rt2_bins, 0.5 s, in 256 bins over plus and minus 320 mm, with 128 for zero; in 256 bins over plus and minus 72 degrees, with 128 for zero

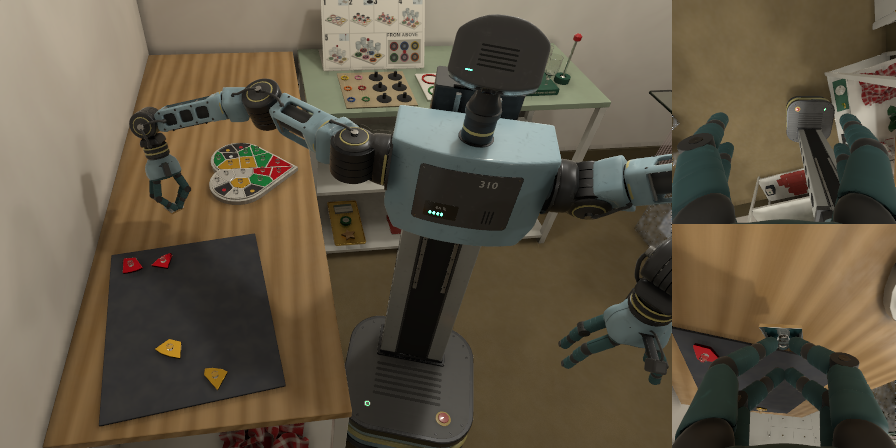R 20 -706 83, 27 26 -93, -70 71 0, 10, tips 19 -13 131, 19 12 131, -19 7 128, -19 -6 129. L 405 245 285, 0 0 -100, 0 -100 0, 112, tips 19 66 131, 19 -66 131, -19 -66 131, -19 66 131. Base. Camera 920 -131 995, -71 -11 -70, -19 98 4

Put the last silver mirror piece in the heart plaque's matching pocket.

0 128 128 128 128 128 128 255 128 128 128 128 128 128 128 128 128 128 128 128 128 128 128 128 128 128 0 128 128 128 128 128 128 128 128 128 128 128 128 124 126 110
